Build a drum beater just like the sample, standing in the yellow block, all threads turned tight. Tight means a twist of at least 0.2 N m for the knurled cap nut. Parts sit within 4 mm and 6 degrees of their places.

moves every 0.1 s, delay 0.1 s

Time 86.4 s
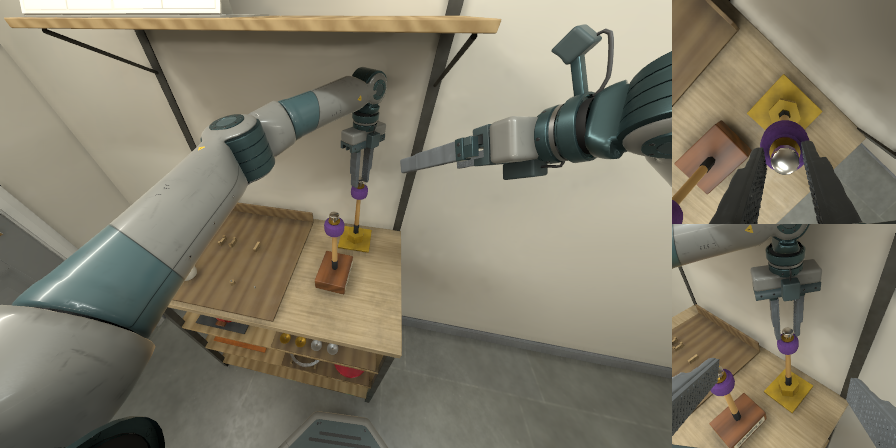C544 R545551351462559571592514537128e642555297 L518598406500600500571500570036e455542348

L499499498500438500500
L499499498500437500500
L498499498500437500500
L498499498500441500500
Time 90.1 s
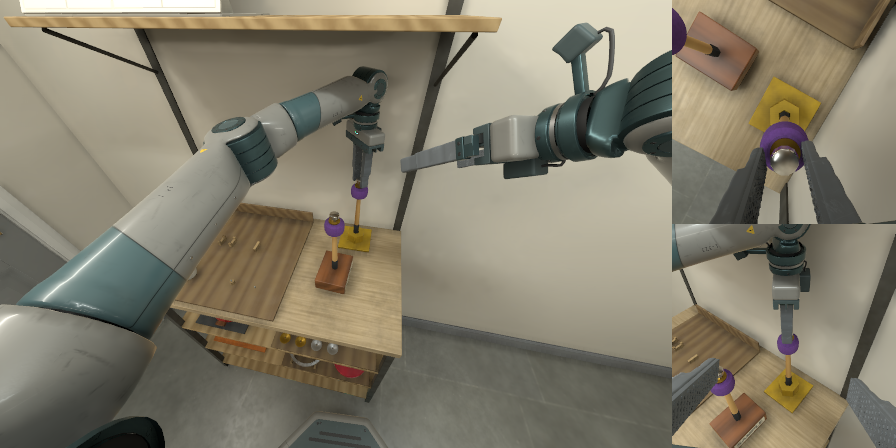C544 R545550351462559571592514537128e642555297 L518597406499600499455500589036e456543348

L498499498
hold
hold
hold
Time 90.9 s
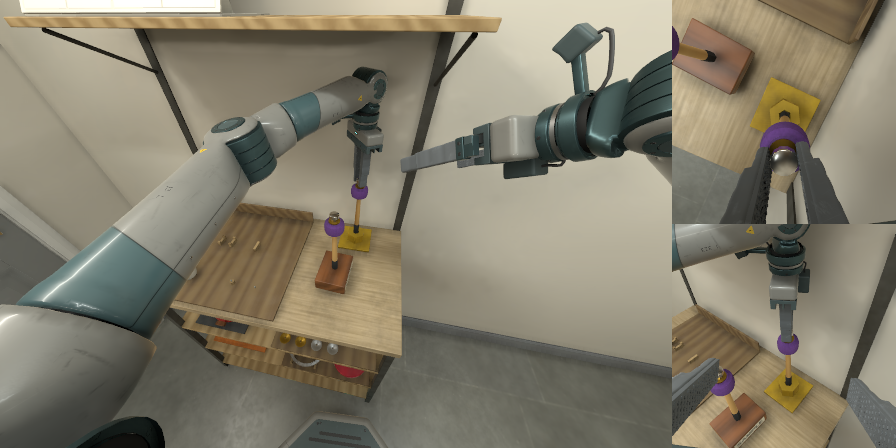C544 R545550351462559571592514537128e642555297 L518597406500600499471500596025e456543348

L499499498500562500500
L499499498500563500500
L498499498500563500500
L498499498499560499500
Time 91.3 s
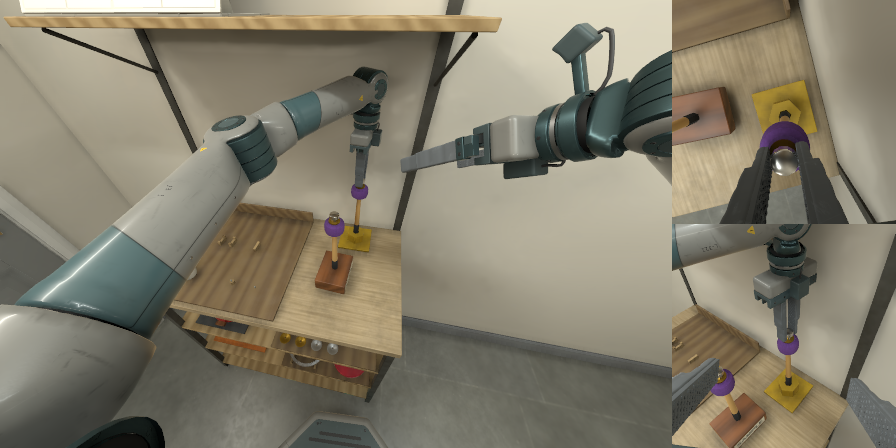C544 R545550351462559571592514537128e642555297 L518597406499600500541501591025e456543348

L498499498499542500500
L499499498499523500500
L499499498500508500500
hold
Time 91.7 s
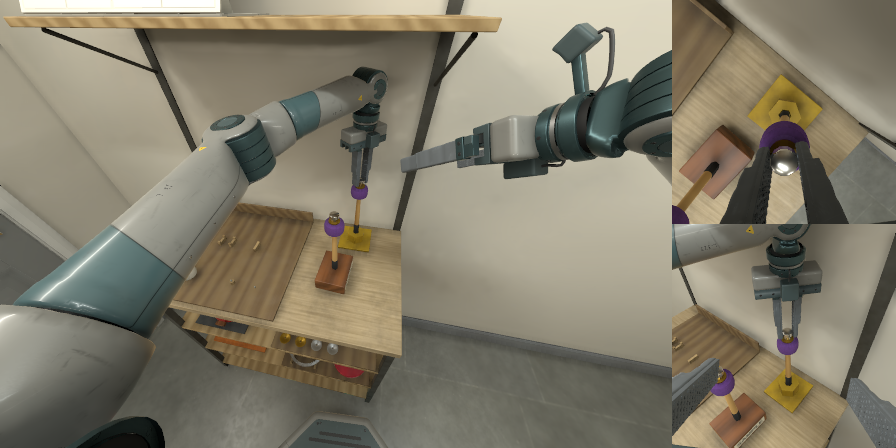C544 R545550351462559571592514537128e642555297 L518598406499600500582501557025e456542348

hold
hold
L498499498500480500511
L498499498500459500500
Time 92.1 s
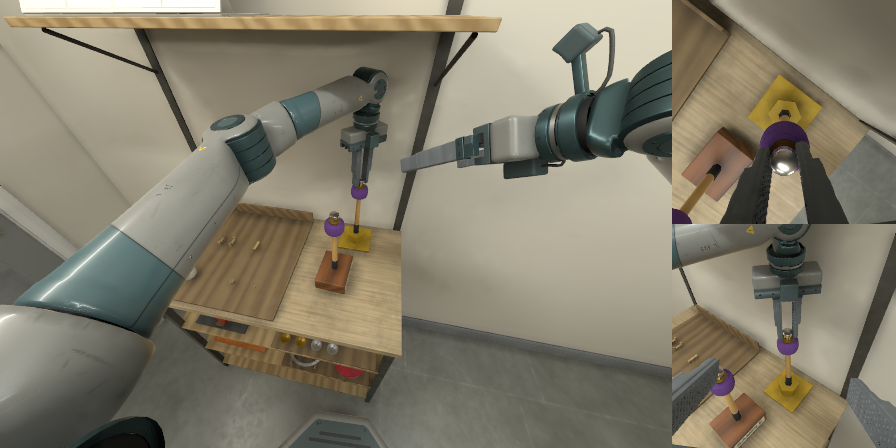C544 R545550351462559571592514537128e642555297 L518598406499600500582501557025e456542348

L498499498500444500500
L499499498500439500500
L499499498500438500500
L499499498501437500500
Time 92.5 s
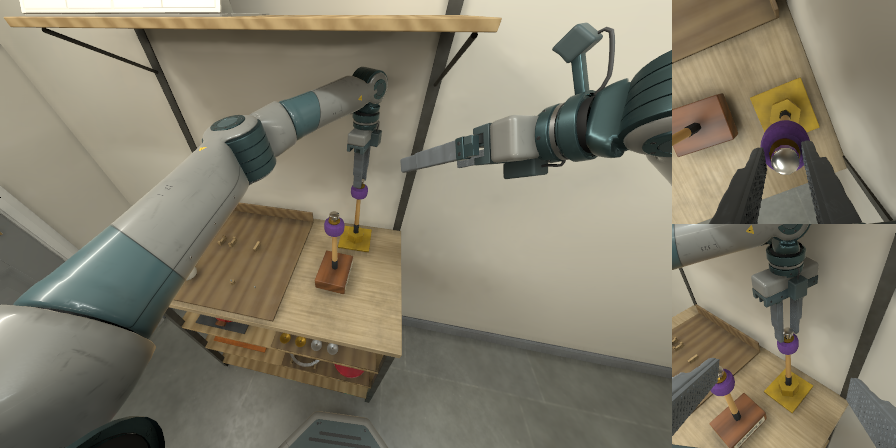C544 R545550351462559571592514537128e642555297 L518598406499600500534501594036e456543348

L498499499501437500500
L498499499501441500500
L498499499500458500500
L499499498500477500500
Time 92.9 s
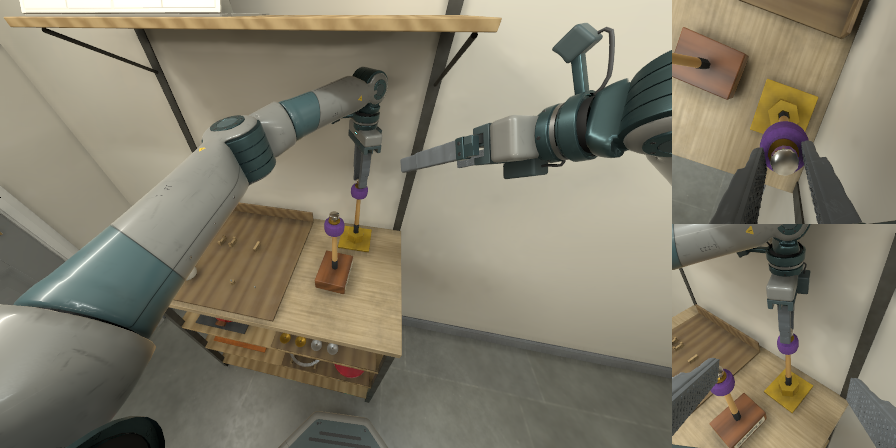C544 R545550351462559571592514537128e642555297 L518598406499600500465500594036e456543348

hold
hold
hold
hold
L498499499500521500464
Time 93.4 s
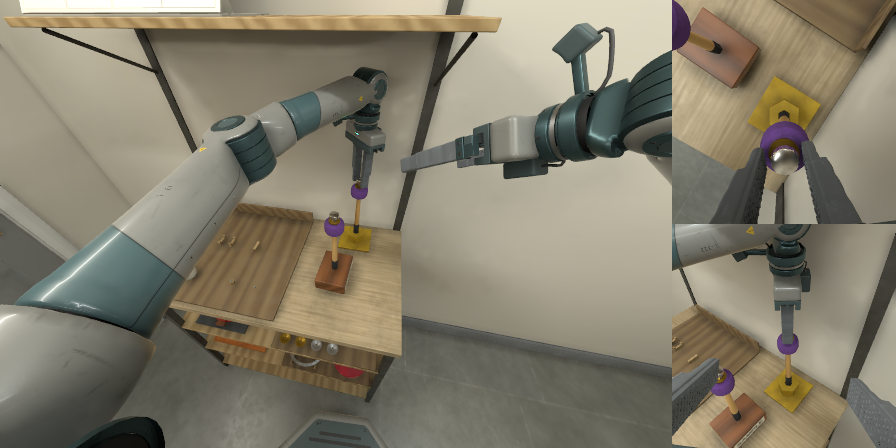C544 R545550351462559571592514537128e642555297 L518598406499600500453500588036e456543348

L498499499500541500500
L498499499499556500500
L499499498499561500500
L499499498499562500500
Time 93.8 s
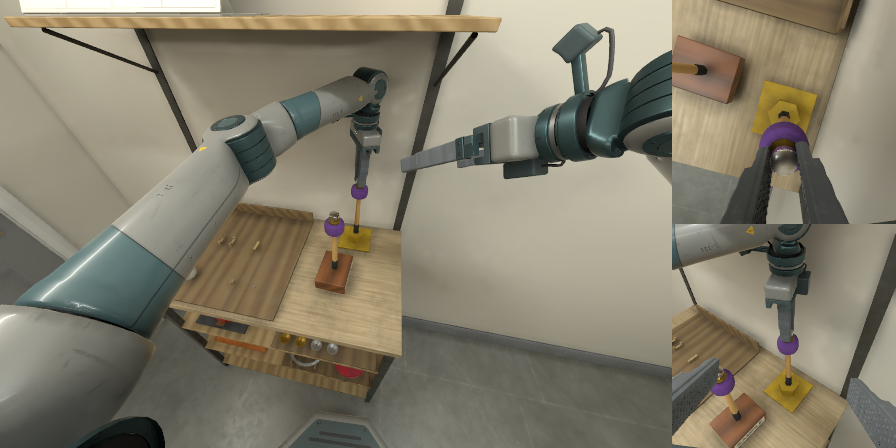C544 R545550351462559571592514537128e642555297 L518598406499600500487500599025e456543348

L499499498500563499500
L498499498499563499500
L498499498499560500500
L498499498500542500500
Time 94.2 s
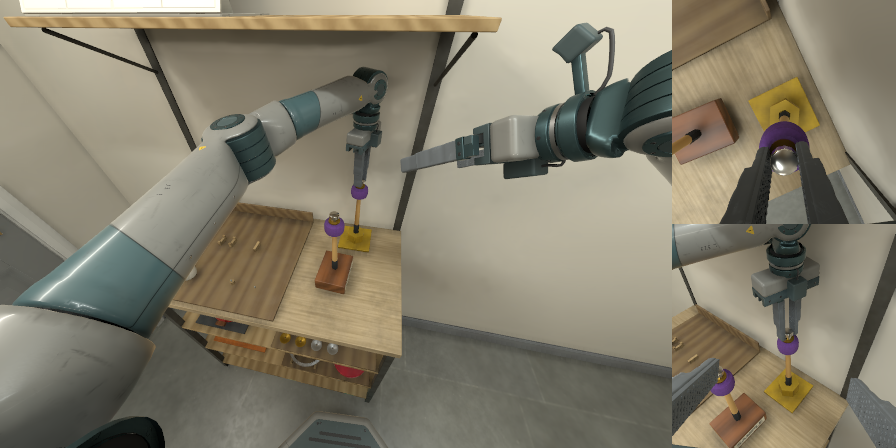C544 R545550351462559571592514537128e642555297 L518598406500600500557500582025e456542348

L499498497500523500500
hold
hold
L498498498
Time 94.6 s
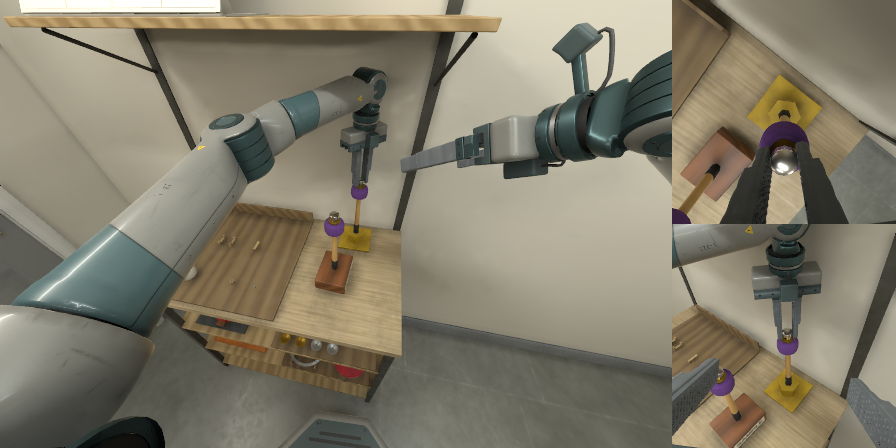C544 R545550351462559571592514537128e642555297 L518598406500600500583500556025e455542348

hold
L498498498500489500511
L498498498500470500500
L498499498500452500500e507505500
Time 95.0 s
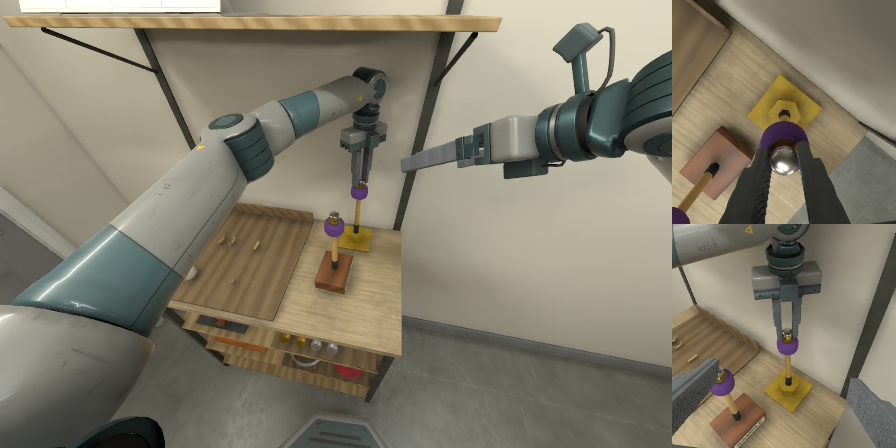C544 R545550350462559571592514537128e642555297 L518597405500600500579500561036e455542348

L499499499500441500500
L499500499500438500500
L499500499500437500500
L498499498500437500500
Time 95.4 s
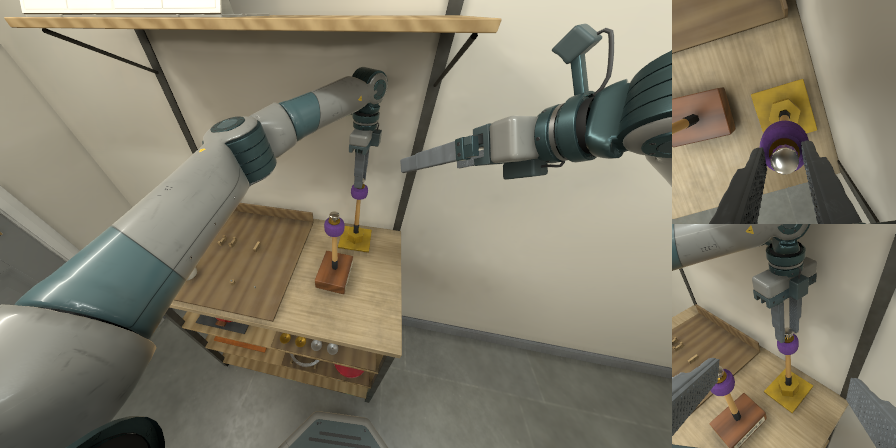C544 R545551351462559571592514537128e642555297 L518598406500600500525500597036e456543348

L498499498500437500500
L498499498500448500500
L499499498500468500500
hold
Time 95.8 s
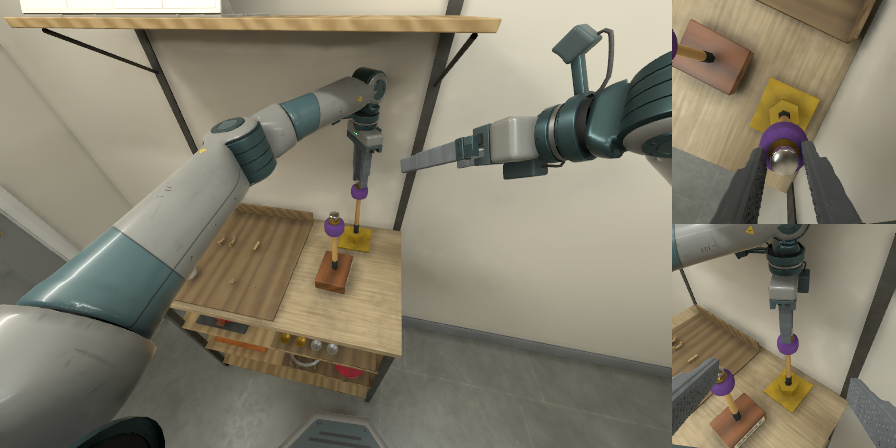C544 R545551351462559571592514537128e642555297 L518598406500600500459500591036e456544348

hold
hold
hold
L498499499500520500464
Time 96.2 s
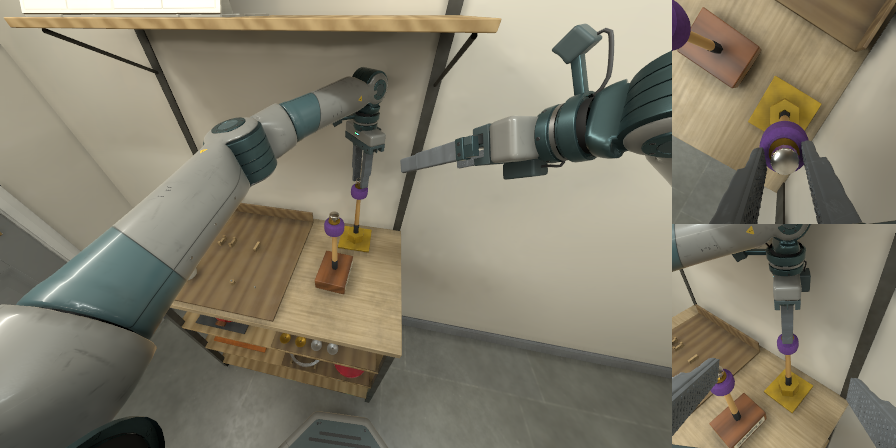C544 R545551351462559571592514537128e642555297 L518598406500600500453500588036e456544348

L498499499500541500500
L498499499500556500500
L499499498500561500500
L499499498500562500500
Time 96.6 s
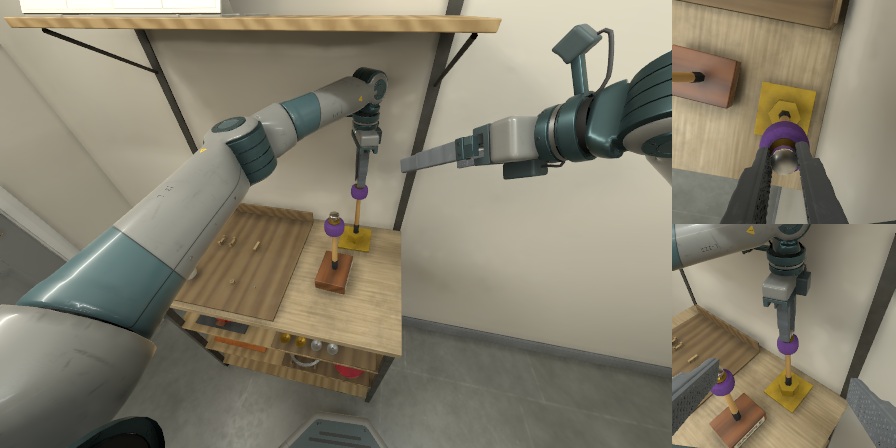C544 R545551351462559571592514537128e642555297 L518598406499600500496500600025e456543348

L499499498500563500500
L498499498499563500500
L498499498499560500500
L498499498499543500500
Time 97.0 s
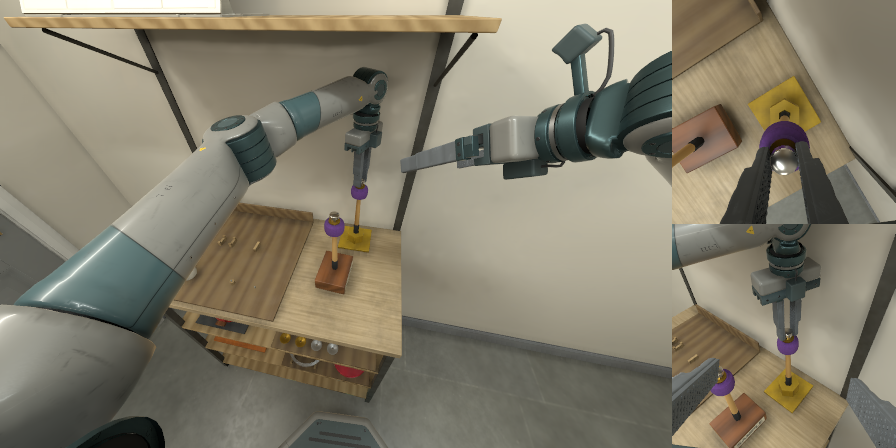C544 R545551351462559571592514537128e642555297 L518598406499600500564501577025e456543348

hold
hold
L498499498500502500500
hold
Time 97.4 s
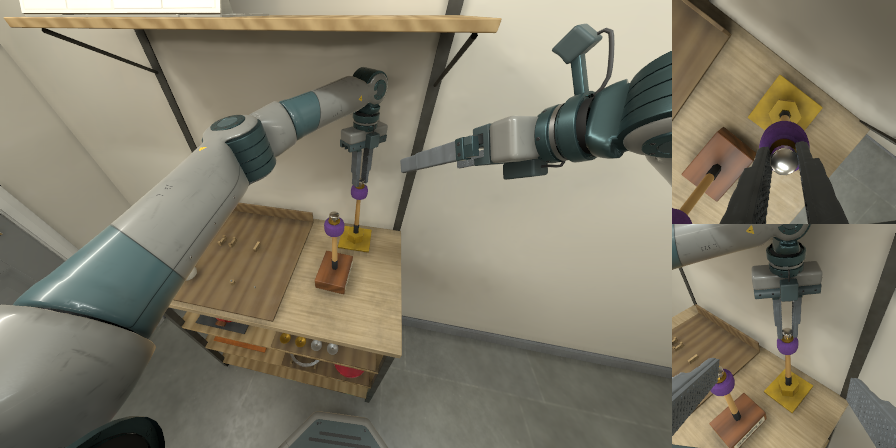C544 R545551351462559571592514537128e642555297 L518598406499600500583501556025e456543348

hold
L499499498
L499499498500489500511
L499499498500470500500
L499499498500452500500
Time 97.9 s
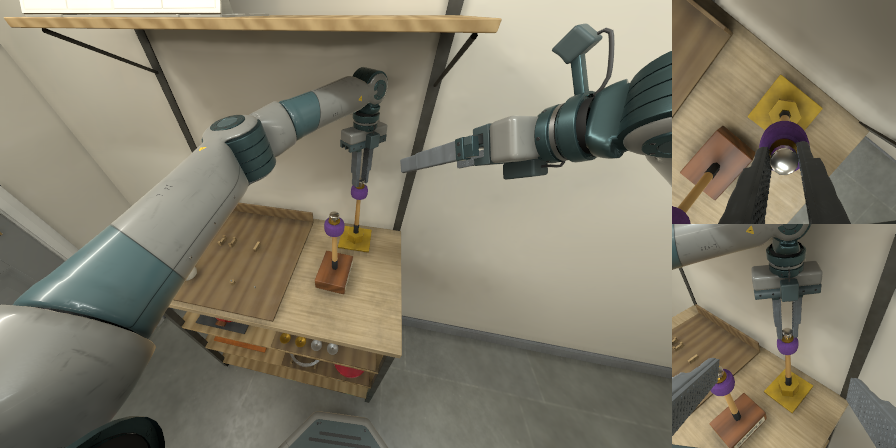C544 R545551351462559571592514537128e642555297 L518598406499600500579501561037e456543348

L498499498500442500500
L498499498500438500500
L498499498500437500500
L499499499501437500500
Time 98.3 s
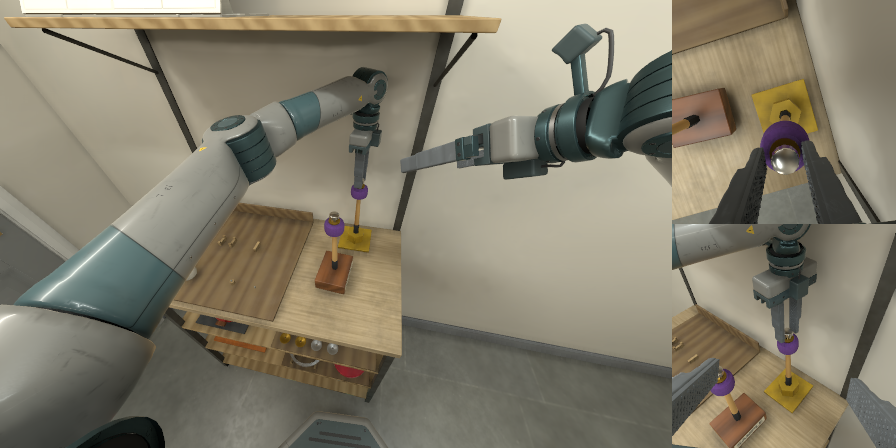C544 R545551351462559571592514537128e642555297 L518598406499600500525501597036e456543348

L499499499501437500500
L499499498501448500500
L499499498500468500500
hold
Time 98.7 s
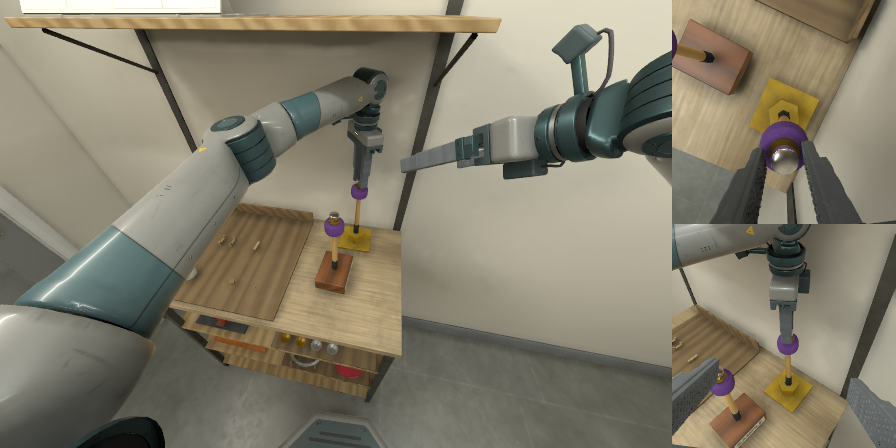C544 R545551351462559571592514537128e642555297 L518598406499600500460500591036e456543348

hold
L498499499500499500500
hold
L498499498500503500464
L498499498500520500500
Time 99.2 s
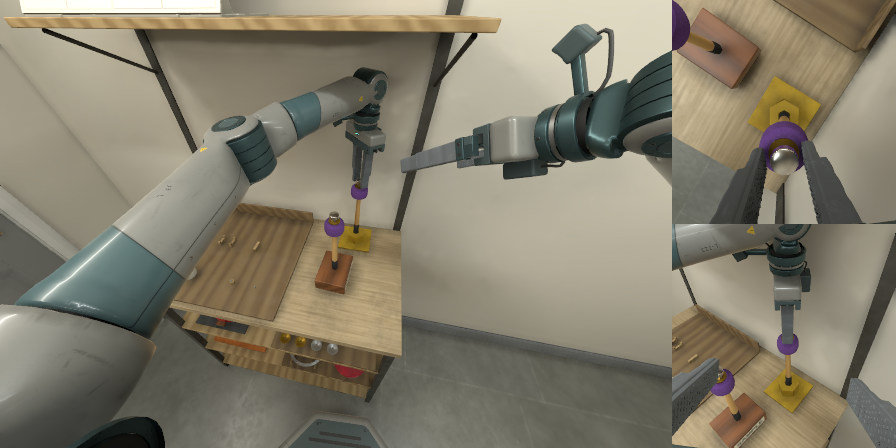C544 R545551351462559571592514537128e642555297 L518598406499600500453500588036e456543348

L499499498500540500500
L499499498500555500500
L499499498499561500500
L499499498499562499500
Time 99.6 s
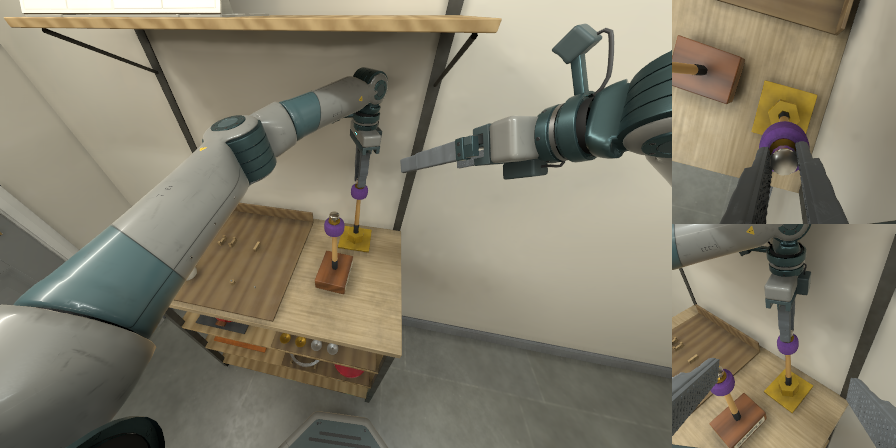C544 R545551351462559571592514537128e642555297 L518598406499600500487500599025e456543348

L499499498499563499500
L498499498499563500500
L498499498499560500500
L498499498500542500500
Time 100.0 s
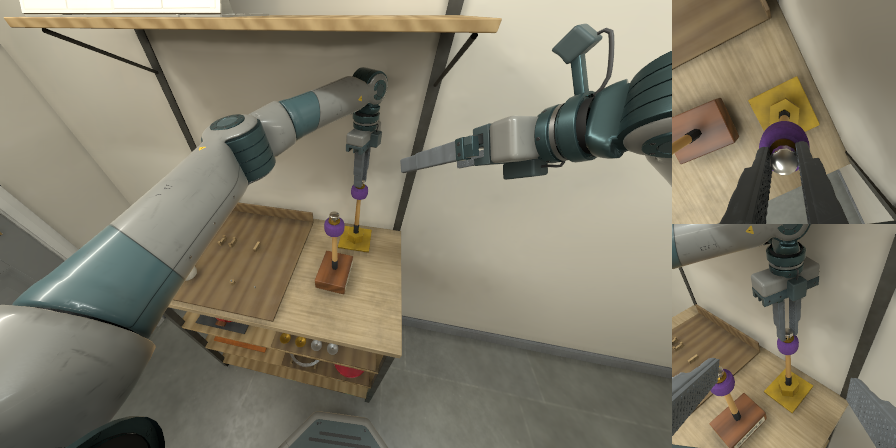C544 R545551351462559571592514537128e642555297 L518598406500600500557500582025e456542348

L498499498500523500500
hold
hold
hold
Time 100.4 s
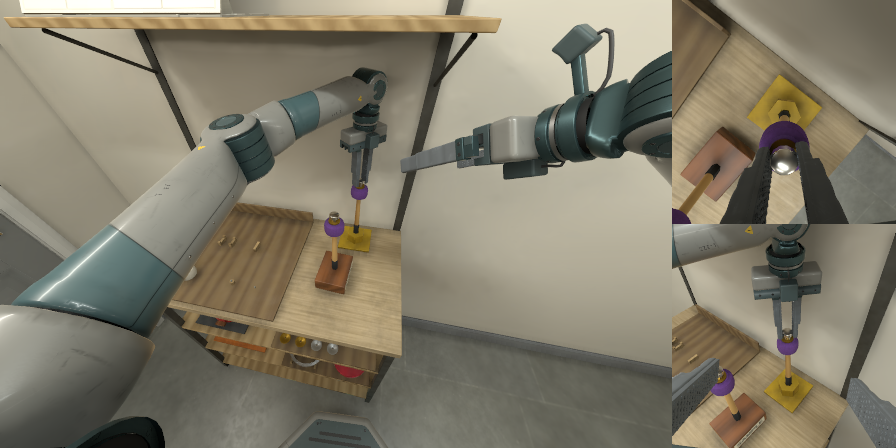C544 R545551351462559571592514537128e642555297 L518598406500600500583500556025e455542348

hold
L498499498500479500511e507505500
L498499498500459500500
L499499498500444500500
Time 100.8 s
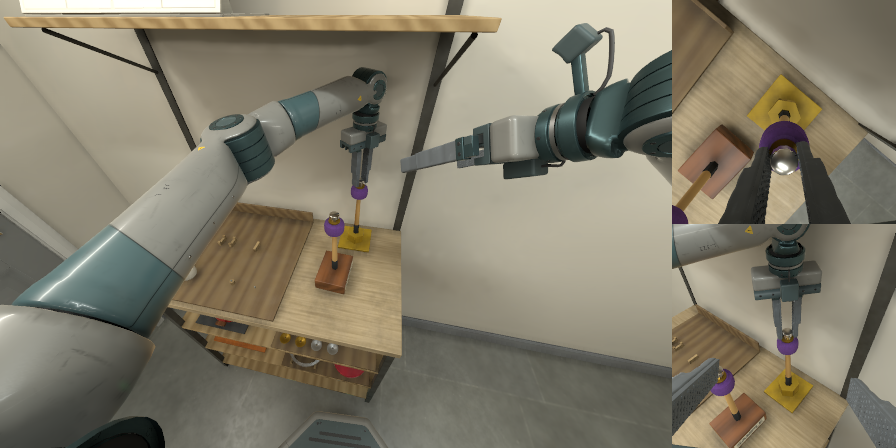C544 R545550351462559571592514537128e642554297 L518597406500600500576500565037e455542348

L499499498500439500500
L499499498500438500500
L499499498500437500500
L499499499500437500500
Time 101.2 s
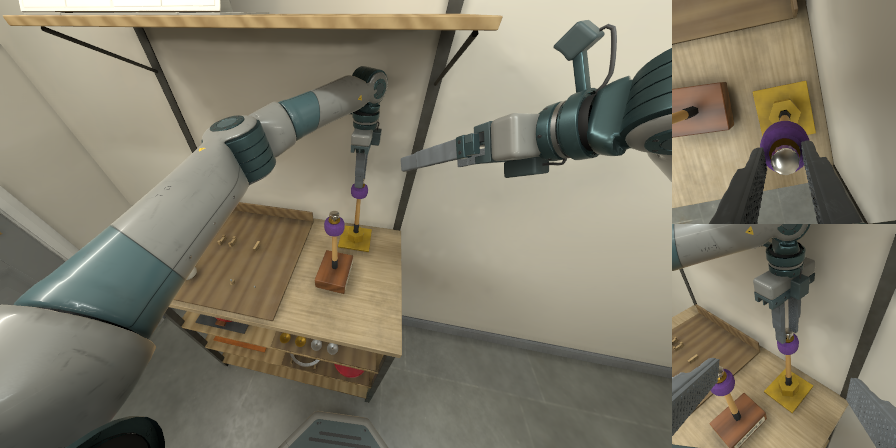C544 R545550351462559571592514537128e642554297 L518597406500600500516500599036e456543348

L499499499500440500500
L498499499500458500500
L498499498500477500500
hold
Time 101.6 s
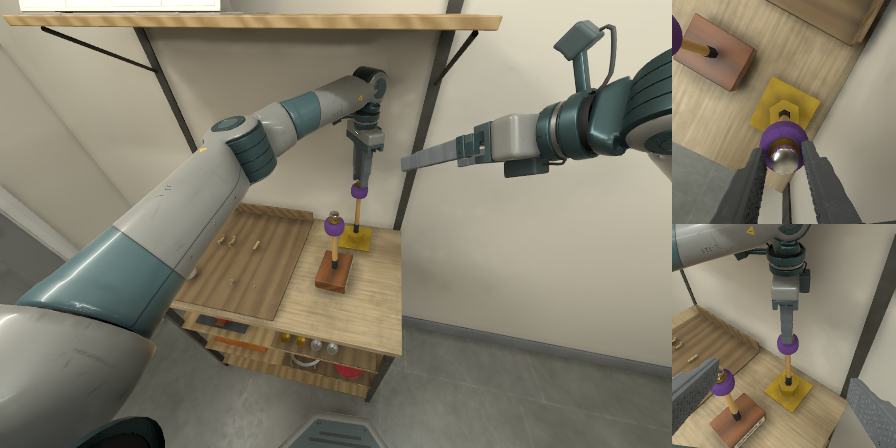C544 R545550351462559571592514537128e642554297 L518597406500600500457500590036e456543348

hold
hold
hold
L499499499500521500464
L499499499500541500500
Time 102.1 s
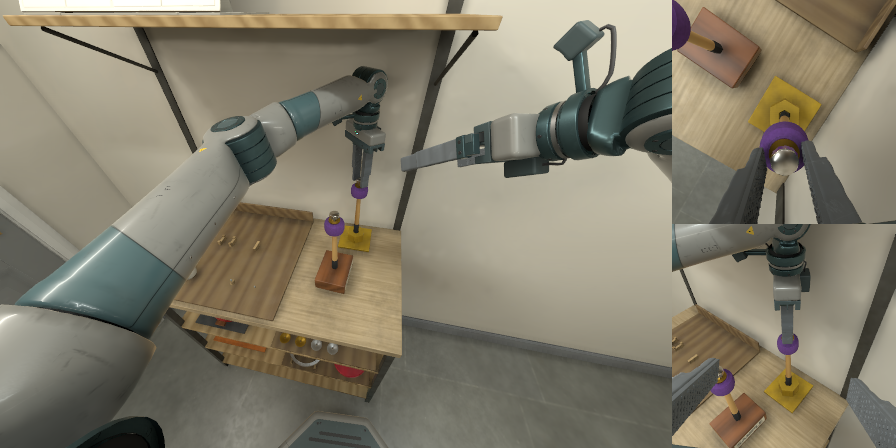C544 R545550351462559571592514537128e642554297 L518597406500600500453500588036e456543348

L499499498500556500500
L499499498500561500500
L498499498500563500500
L498499498499563500500
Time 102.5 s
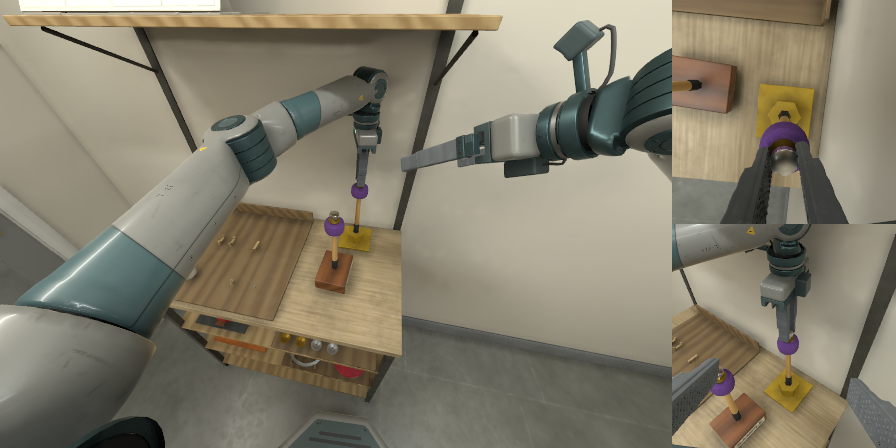C544 R545550351462559571592514537128e642554297 L518597406499600500505500600025e456543348

L498499498499563500500
L499499498499559500500
L499499498500543500500
hold
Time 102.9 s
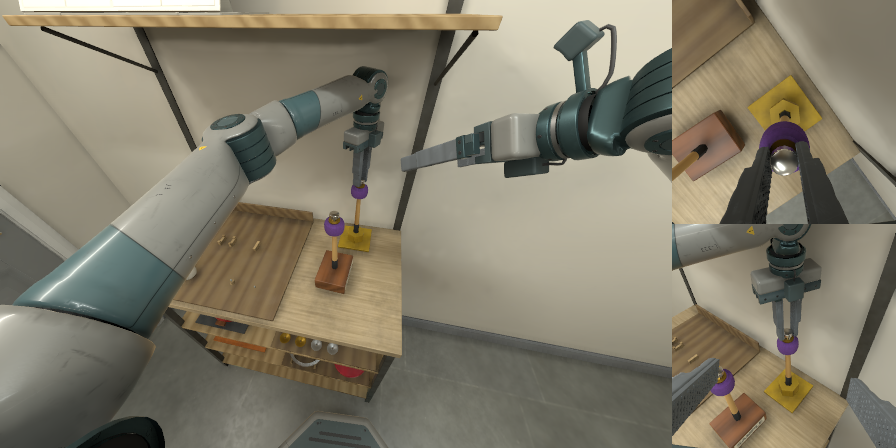C544 R545550351462559571592514537128e642554297 L518597406499600500570501571025e456542348

hold
hold
hold
hold
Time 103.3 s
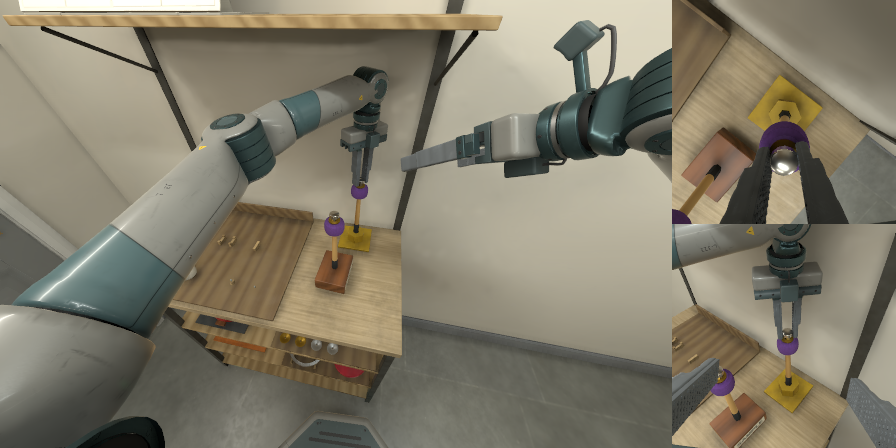C544 R545550351462559571592514537128e642554297 L518597406499600500583501556025e456542348

L498498498500480500511
L498498498500459500500
L498499498500444500500
L499499498500439500500
